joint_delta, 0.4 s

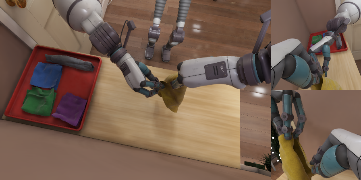R joints 108 59 -84 106 100 -16 36, 791 -101 241, 3 81 -58, 95 15 27, 0, tips 18 50 154, 30 61 155, 5 59 154. L joints 132 27 -91 76 125 -68 -23, 788 -45 343, -21 -6 -98, -29 96 0, 0, tips 18 -49 153, 31 -58 153, 3 -62 155. Torso joints 400. Base. Camera 980 -177 765, -29 -1 -96, -14 99 3

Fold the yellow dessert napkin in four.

R564525479511434411581500t508539482i498476488m502490494 L485503514516497533498500t508463483i497521490m504513493 T501 B500500500
